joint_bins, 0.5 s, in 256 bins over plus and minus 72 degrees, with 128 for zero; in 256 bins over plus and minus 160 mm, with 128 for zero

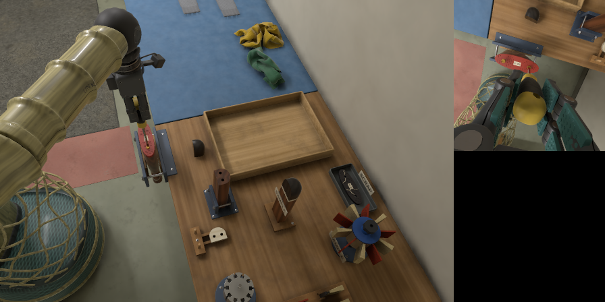R joints 120 27 73 108 -65 -81 -120, 644 20 309, 0 -1 -100, 26 -97 1, 30. Torso joints 643. Base. Camera 821 -524 983, 5 53 -85, 100 -2 5

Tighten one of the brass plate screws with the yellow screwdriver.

131 127 122 129 130 133 161 0 128 128 128 128
